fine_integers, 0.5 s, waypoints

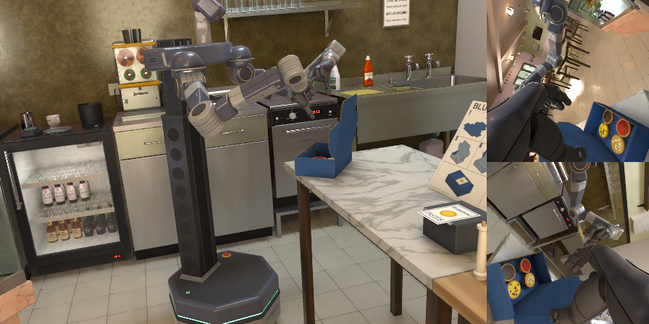R 517 -158 1077, 28 46 -84, -53 81 27, 70, tips 15 4 125, 24 89 126, 6 89 126, -10 40 66, -21 39 60. L 460 169 1095, 27 -47 -84, 53 80 -28, 71, tips 15 -4 124, 24 -90 125, 6 -90 125, -10 -40 66, -21 -39 60. Base. Camera 990 -1562 1335, -45 85 -28, 89 44 -8
51661,-15838,107706,-6753,25967,5447,6971,1530,426,12472,2396,8933,12569,597,8861,12568,-961,4000,6596,-2150,3892,5959,45959,16883,109545,6867,25961,-5661,7068,1503,-402,12407,2351,-8958,12544,604,-8982,12495,-981,-4021,6646,-2071,-3897,5963,0,0,0

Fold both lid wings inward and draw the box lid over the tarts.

51804,-16510,107515,-6734,25964,5522,7008,1534,400,12471,2394,8950,12568,590,8825,12573,-963,4006,6604,-2132,3886,5957,46042,16178,109614,6884,26001,-5602,7087,1498,-400,12403,2354,-8938,12545,609,-9050,12493,-986,-4026,6662,-2040,-3898,5942,150,1793,-263
